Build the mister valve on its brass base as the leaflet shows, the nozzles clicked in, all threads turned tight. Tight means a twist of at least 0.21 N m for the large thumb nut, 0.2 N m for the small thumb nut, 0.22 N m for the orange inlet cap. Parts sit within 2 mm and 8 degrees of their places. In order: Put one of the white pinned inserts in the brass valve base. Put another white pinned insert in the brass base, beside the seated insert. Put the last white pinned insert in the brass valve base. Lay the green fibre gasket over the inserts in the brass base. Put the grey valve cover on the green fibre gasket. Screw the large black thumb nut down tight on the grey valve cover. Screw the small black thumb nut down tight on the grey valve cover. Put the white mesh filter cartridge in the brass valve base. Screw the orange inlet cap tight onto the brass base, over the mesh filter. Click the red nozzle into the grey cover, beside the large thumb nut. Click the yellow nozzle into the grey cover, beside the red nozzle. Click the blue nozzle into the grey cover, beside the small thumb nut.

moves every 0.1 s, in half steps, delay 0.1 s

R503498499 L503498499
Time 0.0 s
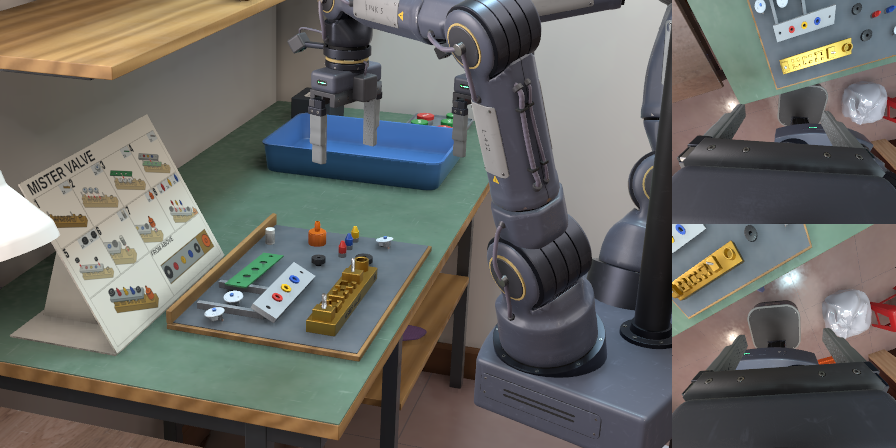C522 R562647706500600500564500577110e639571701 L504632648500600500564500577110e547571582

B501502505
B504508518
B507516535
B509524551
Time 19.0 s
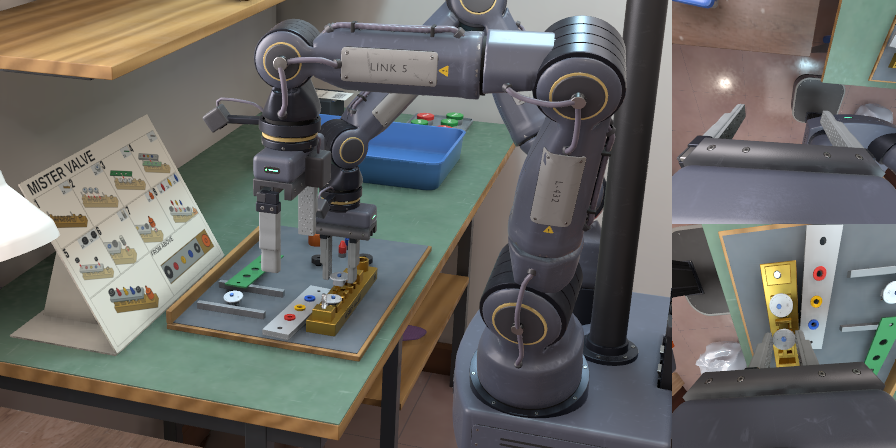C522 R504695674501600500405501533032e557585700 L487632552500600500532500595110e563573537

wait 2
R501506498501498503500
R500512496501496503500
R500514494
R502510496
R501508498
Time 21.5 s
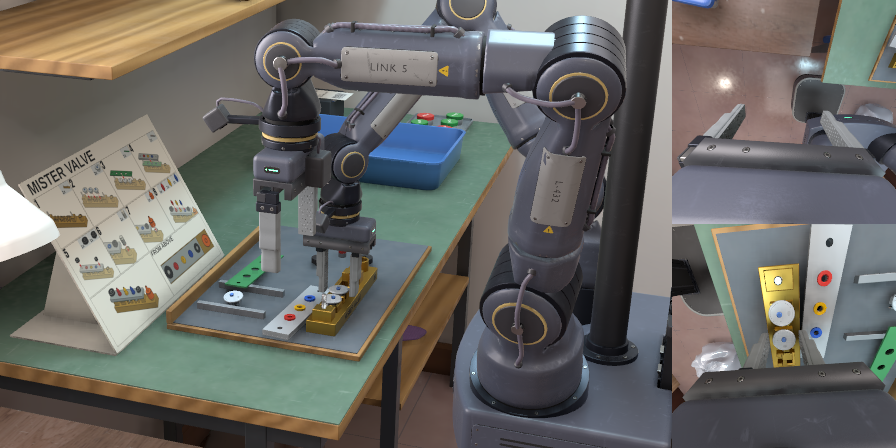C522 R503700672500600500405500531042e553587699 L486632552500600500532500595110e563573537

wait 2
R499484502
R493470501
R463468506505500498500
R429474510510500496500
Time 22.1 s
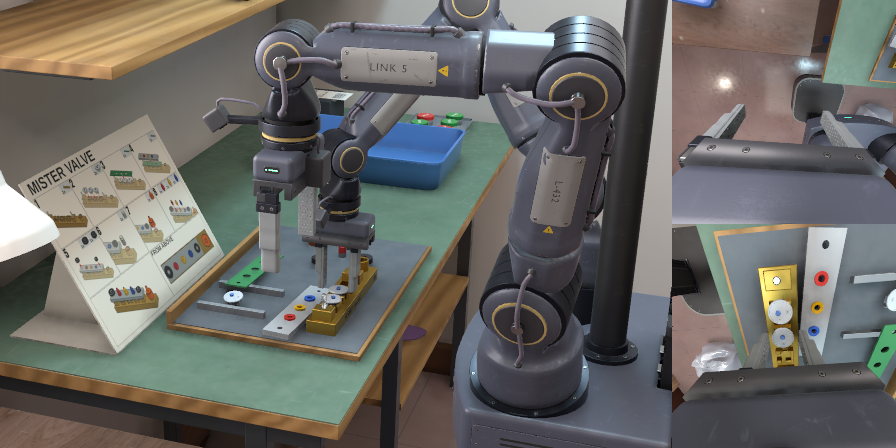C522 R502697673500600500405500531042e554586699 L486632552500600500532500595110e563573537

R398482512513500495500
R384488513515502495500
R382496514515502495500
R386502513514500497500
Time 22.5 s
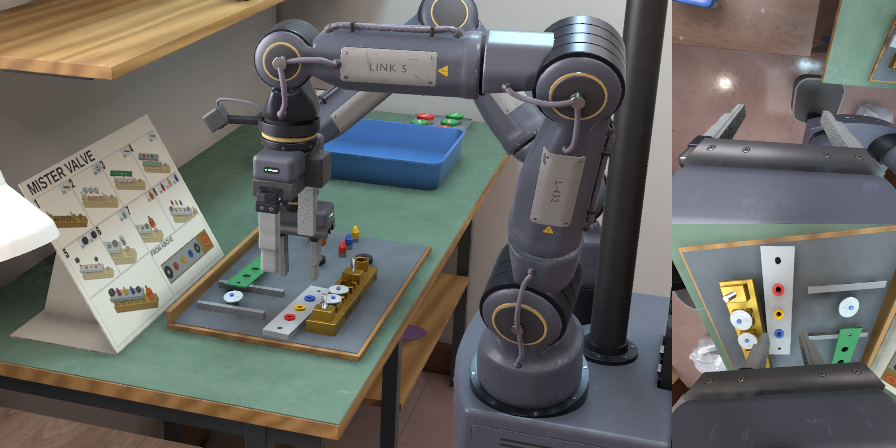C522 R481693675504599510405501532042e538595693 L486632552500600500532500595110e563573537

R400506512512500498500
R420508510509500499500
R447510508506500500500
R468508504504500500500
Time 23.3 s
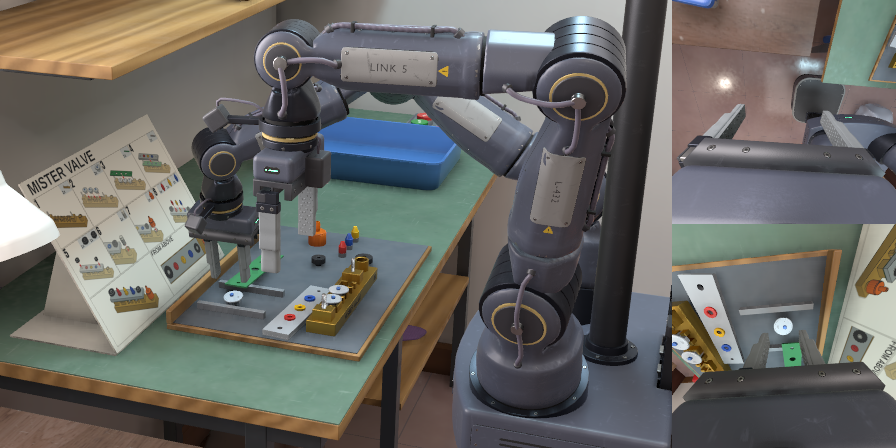C522 R458696676506598518405500532042e525608685 L486632552500600500532500595110e564573537

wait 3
R504504502499508502500
R504512502497516501500e494512508
R505528504497520501500
R504540506497518501500
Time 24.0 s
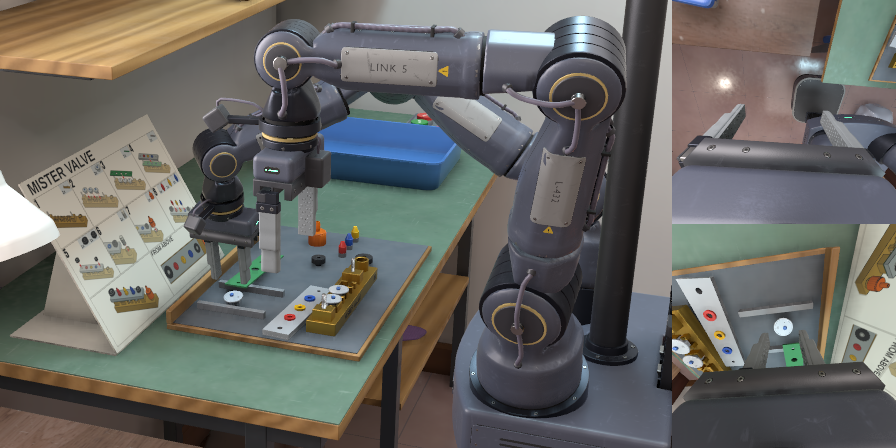C522 R458697677507598517407500537042e525609685 L486632552500600500532500595110e564573537

R506544507500512500500
R506540507
R505524504
hold
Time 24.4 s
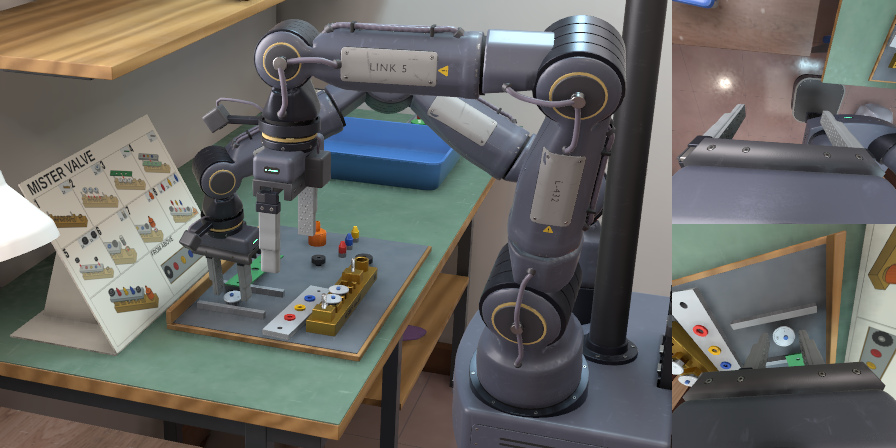C522 R459705678508598516411500545042e522613686 L486632552500600500532500595110e564573537

hold
R502498501499500502484
hold
R502498501500500500500
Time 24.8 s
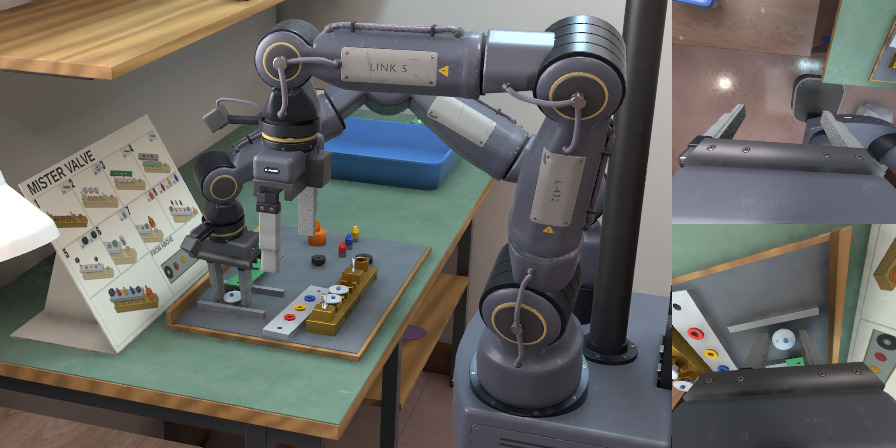C522 R459707678507598516411500545042e522613686 L486632552500600500532500595110e564573537

hold
hold
hold
hold
R502498501500500500493
R502498501500500500504
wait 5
R504482500
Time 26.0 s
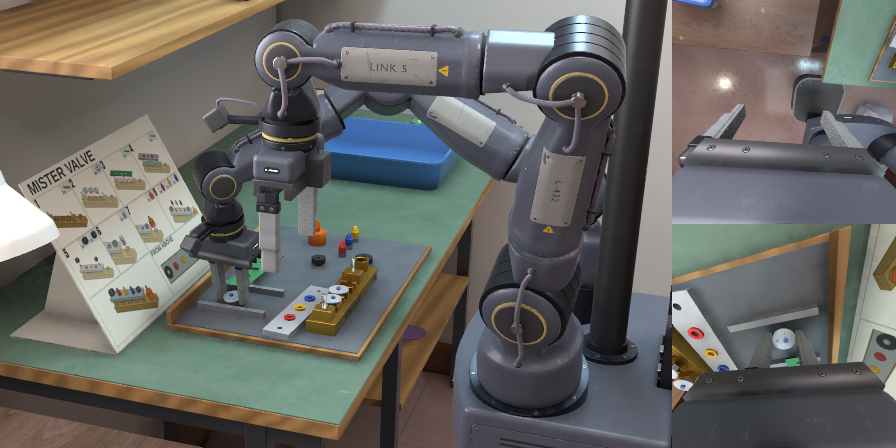C522 R459706678508598516411500545032e522614686 L486632552500600500532500595110e564573537

R513464499
R540448502495496502500
R573442506490492504500
R606450511487490505500
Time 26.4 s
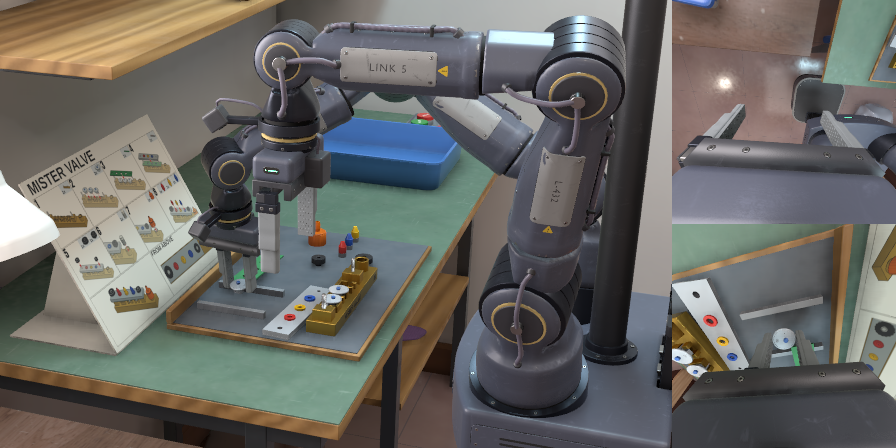C522 R466698678506599513409500542032e530604690 L486632552500600500532500595110e564573537

R624464510487490505500
R632480509485490505500
R629492508485490505500
R618502508488490504500
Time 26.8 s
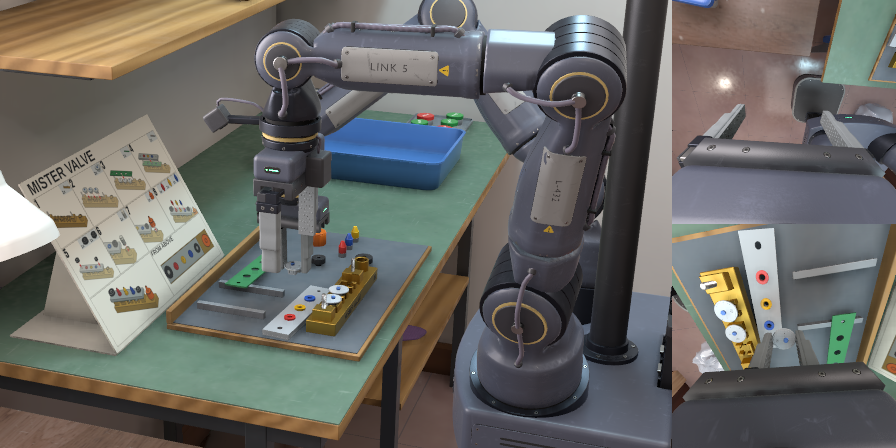C522 R488693681502600505407500537032e545592698 L487632552500600500532500595110e564573537

R597506506492492503500
R567508506495496502500
R542508504497498501500
R521506502498498499500
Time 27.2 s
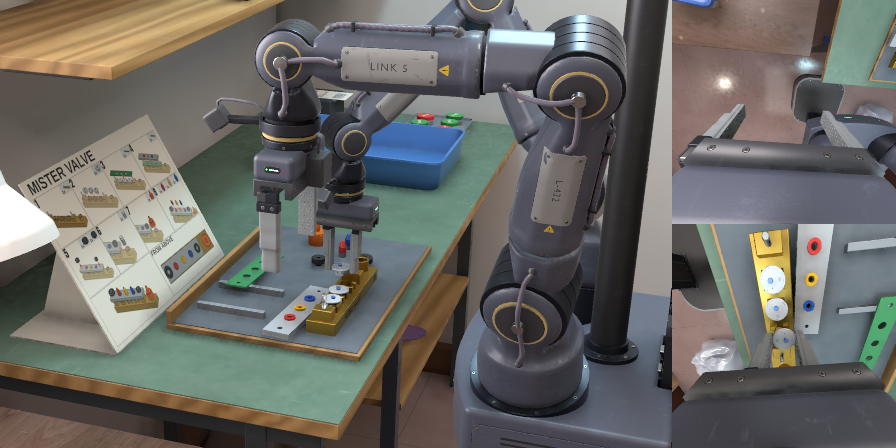C522 R505694682499600500405499532032e560584703 L487632552500600500532500595110e563573537

hold
hold
hold
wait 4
R503504499500502500500
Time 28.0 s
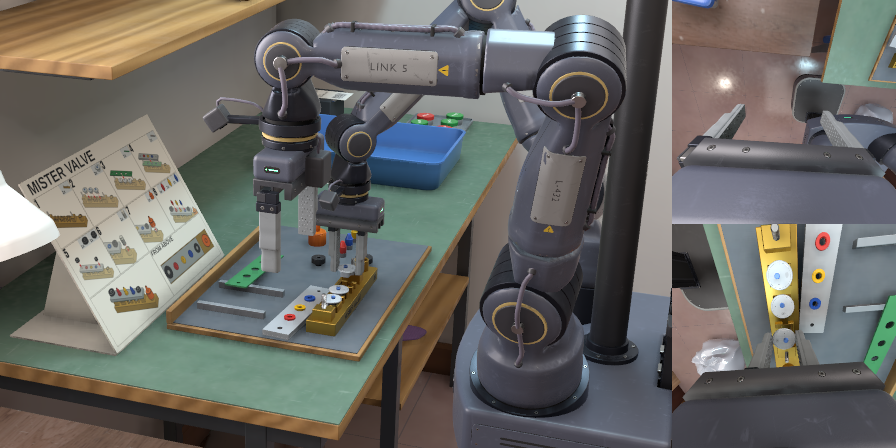C522 R507695683500600499405500532032e562584703 L487632552500600500532500595110e563573537

R501510498
R500514500500502500500
R498512499
R500508500
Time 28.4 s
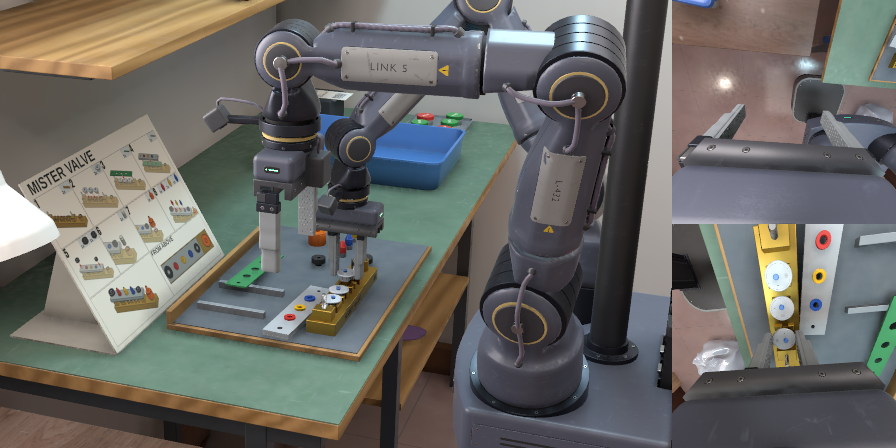C522 R507697682500600499406500533032e560585704 L486632552500600500532500595110e563573537

R500508500
R502508501
R502508501
hold
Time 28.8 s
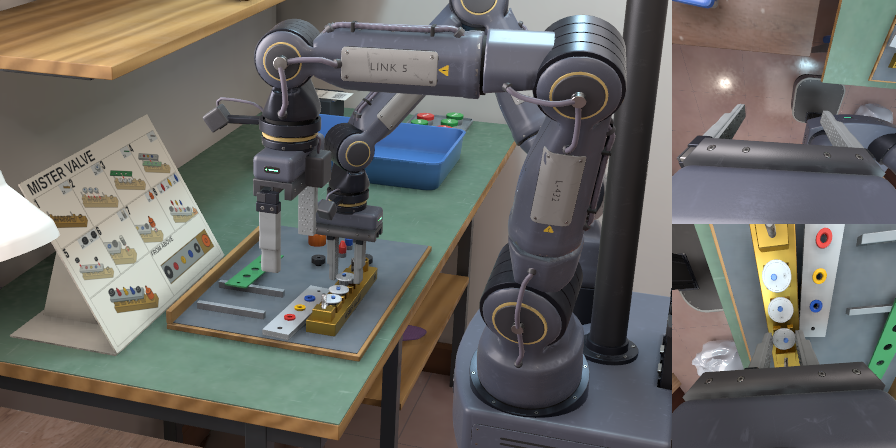C522 R506699683500600499406500533032e559586704 L487632552500600500532500595110e563573537

hold
hold
R502502501
R502504501500500500510
R502504501
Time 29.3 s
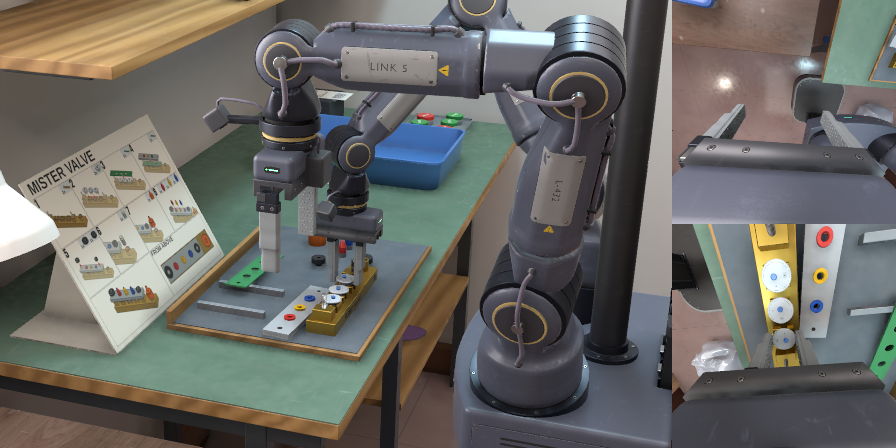C522 R506700683500600499406500533032e558586704 L487632552500600500532500595110e563573537

hold
hold
hold
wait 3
R499484502
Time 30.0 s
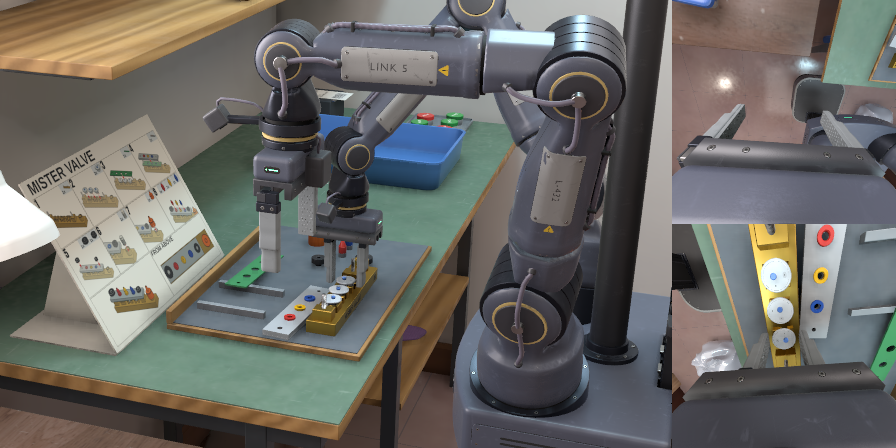C522 R506700683500600499406500533042e558586704 L487632552500600500532500595110e563573537

R491470505500500500509
R463466526
R436476549496500500500
R412486567494500500500
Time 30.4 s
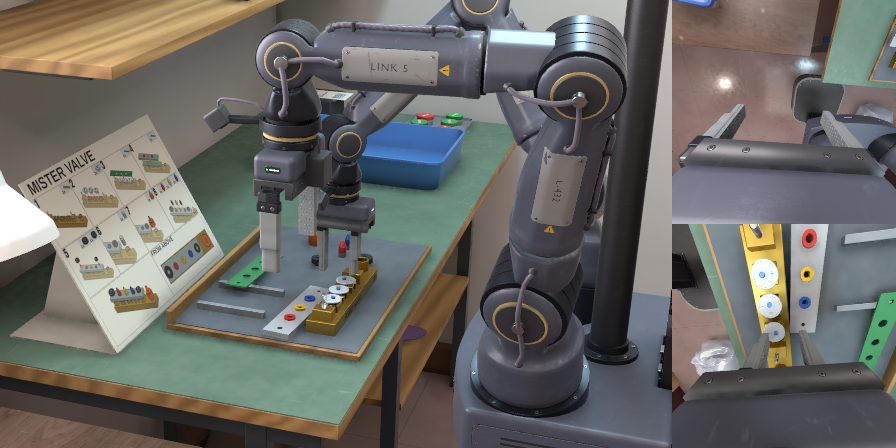C522 R501695686500600499406500533042e559586704 L487632552500600500532500595110e563573537

R402492574494500500500
R400498575496498500500
R402502574495498502500
R415506564
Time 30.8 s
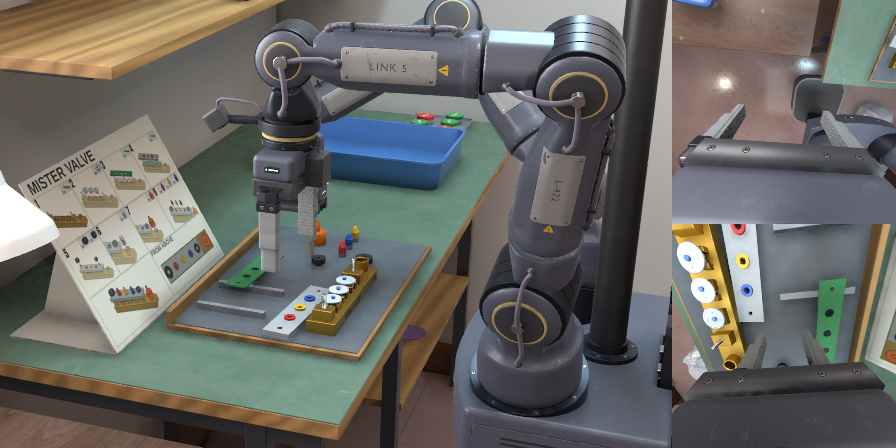C522 R481694700501600495405503532051e550596709 L486632552500600500532500595110e563573537

R430508553
R452508537499500502500
R469508524
R485506511
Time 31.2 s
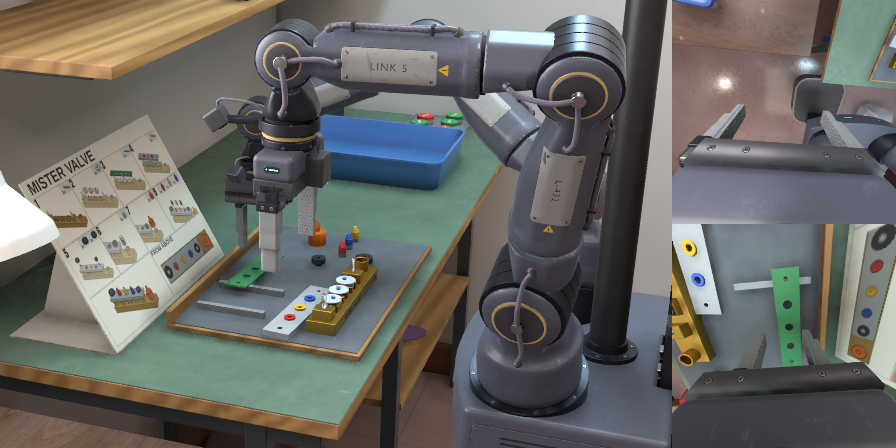C522 R467696710500600493405503532051e540607711 L486632552500600500532500595110e564573537

hold
hold
R503498499
hold
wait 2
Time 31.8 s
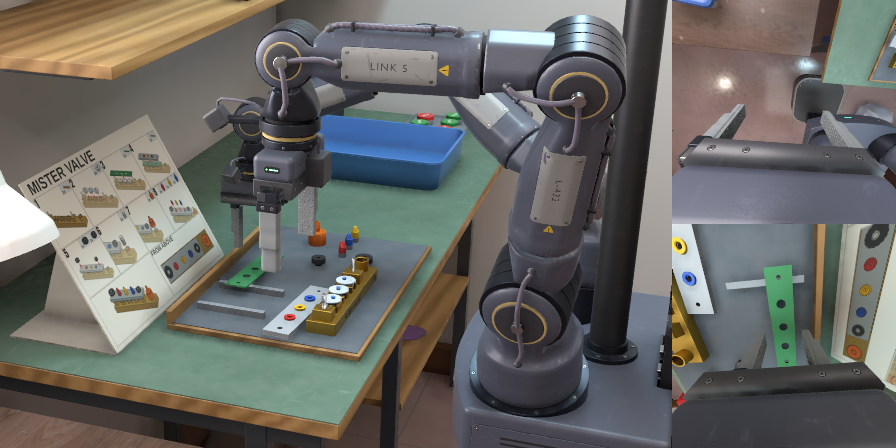C522 R466697711500600493405502532051e539609712 L487632552500600500532500595110e564573537

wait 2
R503506499501500503500e503506508
R503514497500500504500
R505528498500500504500
R503538497500502504500
R502544496
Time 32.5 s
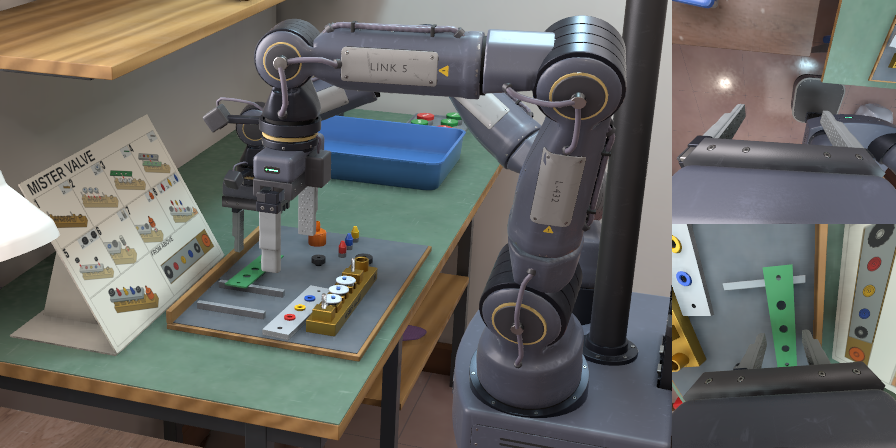C522 R466700711498600493405500532051e540610713 L487632552500600500532500595110e564573537

R500540496501500503500
R501522498
R503508499
hold
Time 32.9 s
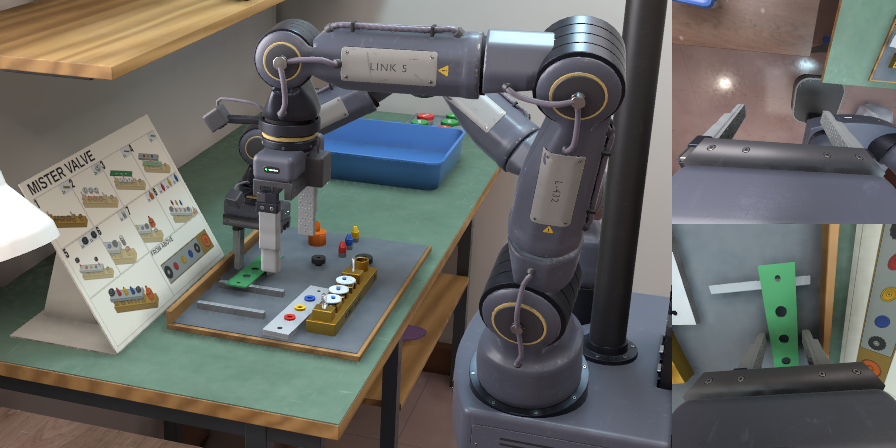C522 R466707710496600493405499532051e538613714 L486632552500600500532500595110e564573537

R502498501500500500484
hold
hold
hold
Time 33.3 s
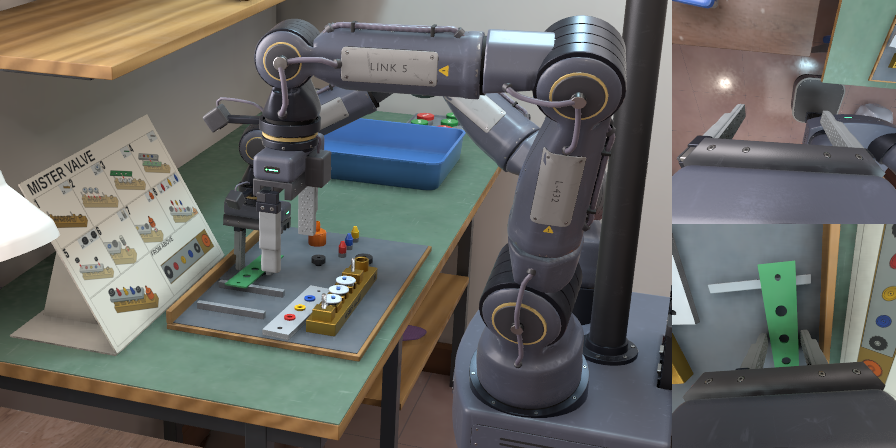C522 R466707710496600494405499532041e538613714 L487632552500600500532500595110e564573537

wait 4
R503484499500502500500
R505468498500508500500
R511448489499532497500
R517440479498560495500
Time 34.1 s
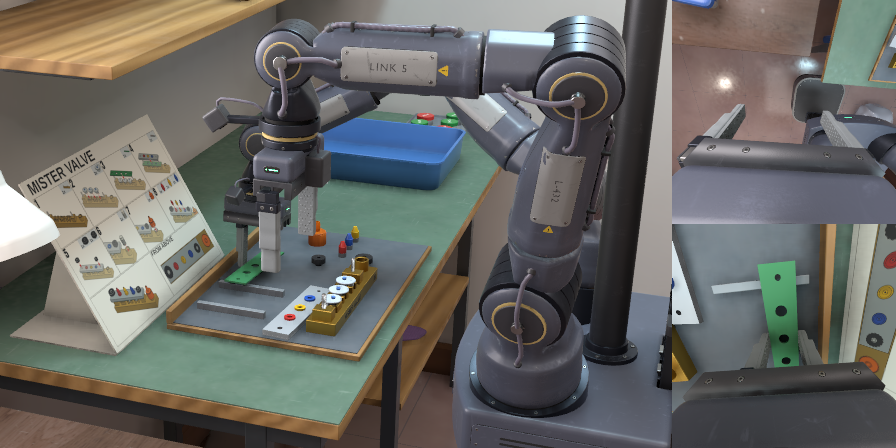C522 R467705710496600494406499534039e539611713 L486632552500600500532500595110e564573537

R524444469498584495500
R527458466499598493500
R530468465499604493500
R530474465499604493500
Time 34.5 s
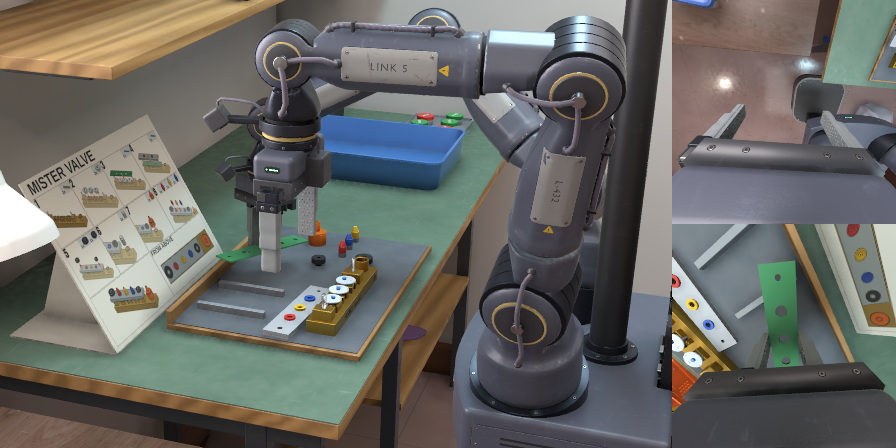C522 R471694705496600494437502577039e543601708 L487632552500600500532500595110e564573537

R530480465499604493500
R529484462499604493500
R531488463500606494500
R531488463500606496500
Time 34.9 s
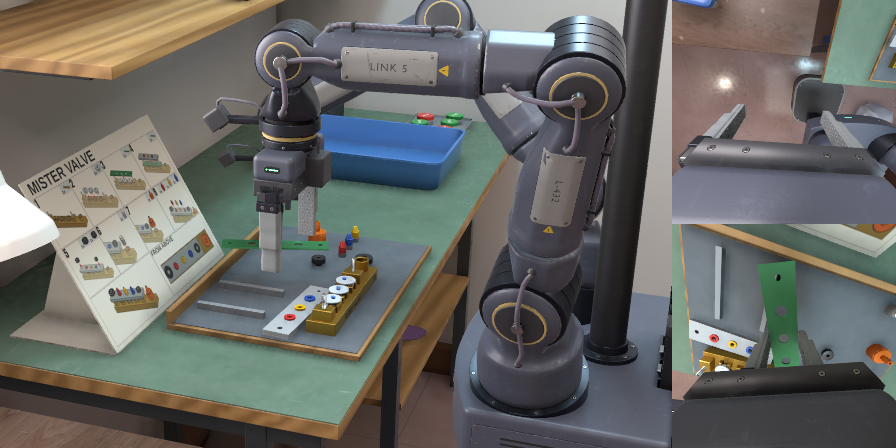C522 R477690697498600496513504599039e546590697 L487632552500600500532500595110e563573537

R531490463500606496500
R531492463500602496500
R531496461500602496500
R532496459502604496500
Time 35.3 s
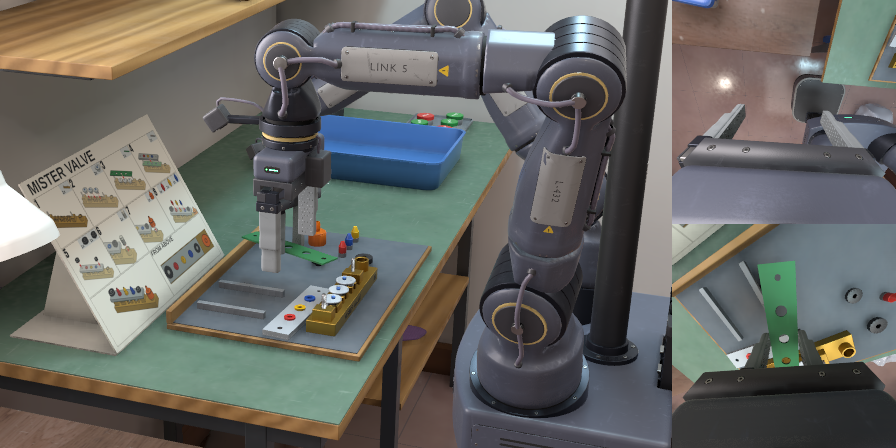C522 R483688690499600497571503571039e548586690 L487632552500600500532500595110e563573537

R534498460502604496500
R533502462502598496500
R530504465501586498500
R526504469503570499500
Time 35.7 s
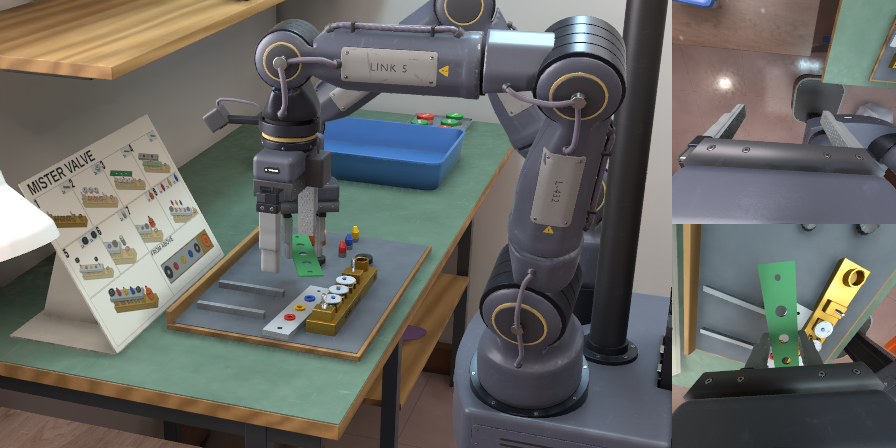C522 R489688682500600499600500507039e550581680 L487632552500600500532500595110e563573537

R521506476502548501500
R516506483500528500500
R510504491500514500500
R506500496
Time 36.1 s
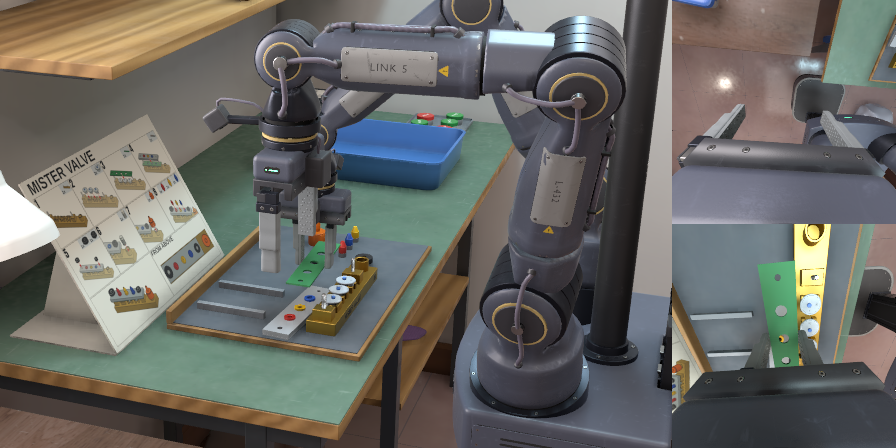C522 R493690677500600500596500470039e552579674 L486632552500600500532500595110e563573537

hold
hold
hold
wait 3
R520502493
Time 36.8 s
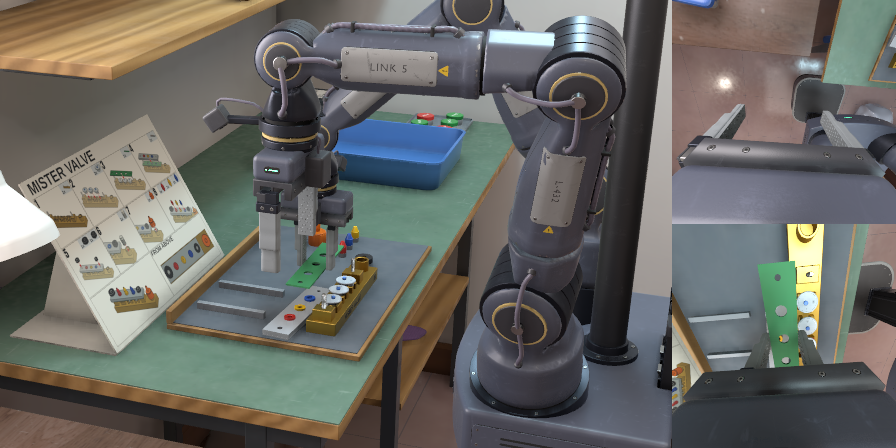C522 R494690676500600500595500468039e552579674 L486632552500600500532500595110e563573537

R538504487497502501500
R548506483e527486509
R547510485
R532516490
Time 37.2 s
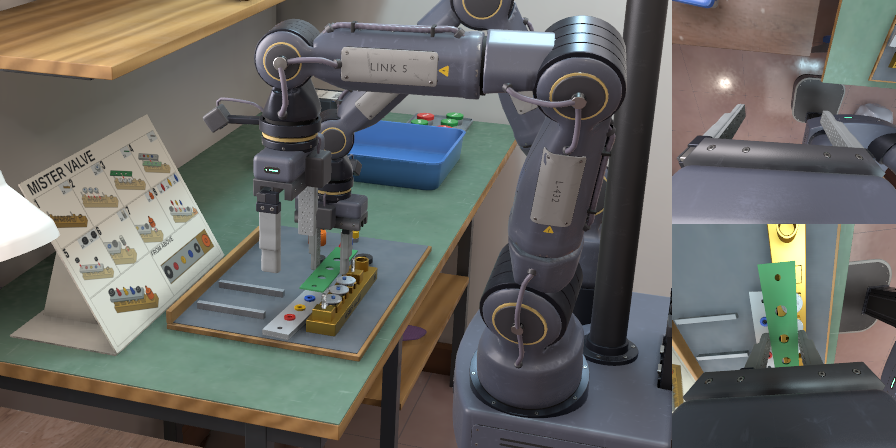C522 R501691674499600499594500467039e555577674 L487632552500600500532500595110e563573537

R513518495
R503522499
R502526501
R502526501
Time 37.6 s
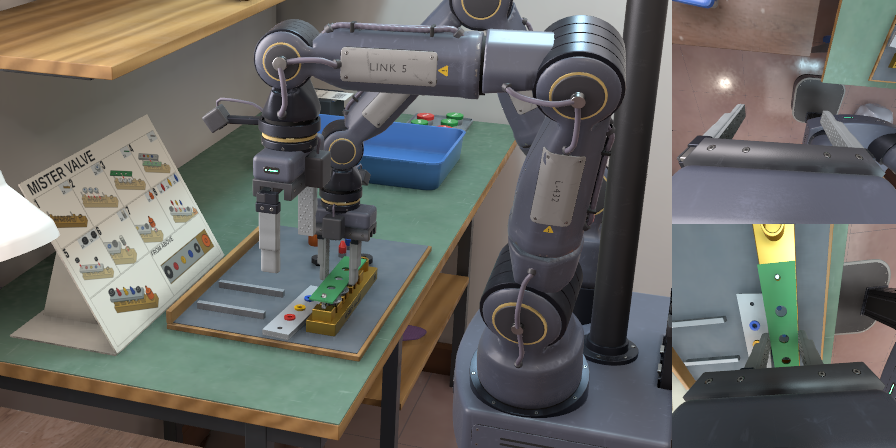C522 R503696673500600499594500467040e555577674 L486632552500600500532500595110e563573537

R502522501
R502512501
hold
R502502501
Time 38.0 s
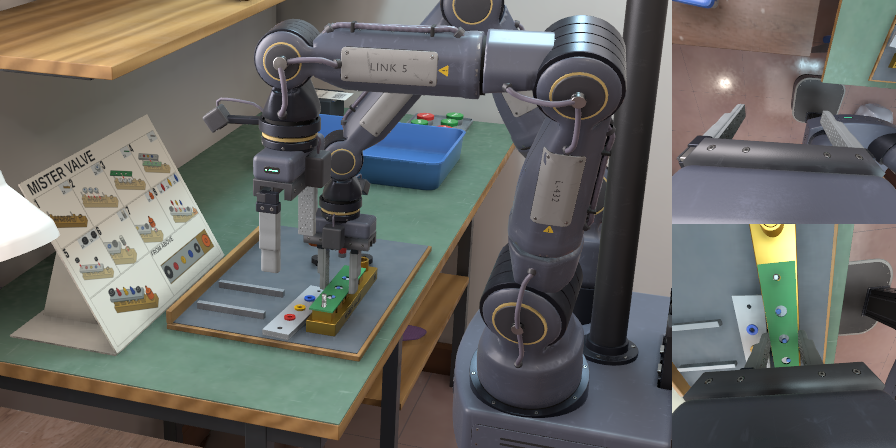C522 R503699673500600499594500467040e552579674 L487632552500600500532500595110e563573537

hold
hold
R502502501499500502512
hold
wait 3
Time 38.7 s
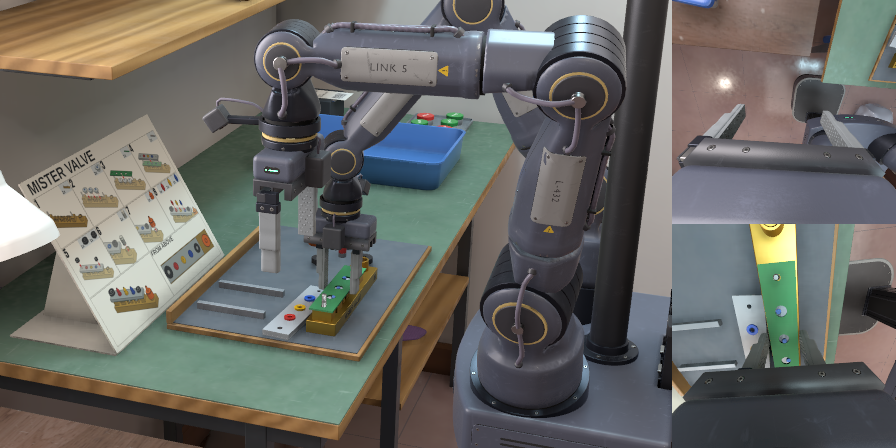C522 R503699673499600499594500467050e552579674 L486632552500600500532500595110e563573537

hold
hold
hold
R502482501
R499464497
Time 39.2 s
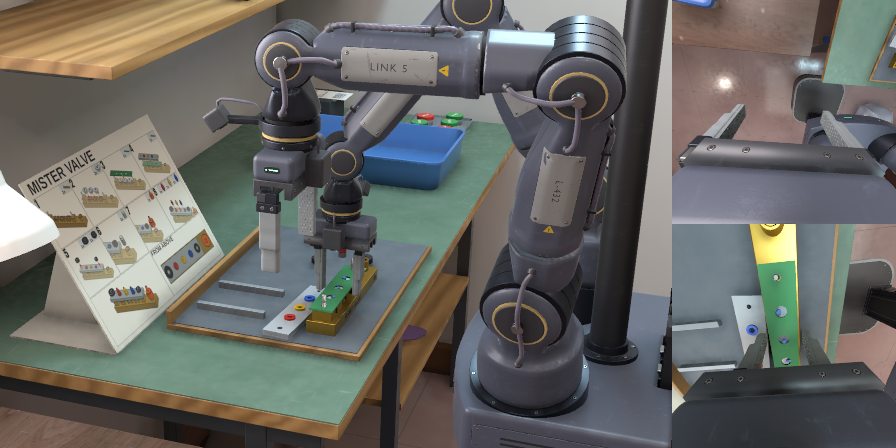C522 R503699673499600499594500467051e552579674 L486632552500600500532500595110e563573537

R478448480500502500500
R454446459501504498500
R428468440501506498500
R411494426503508499500
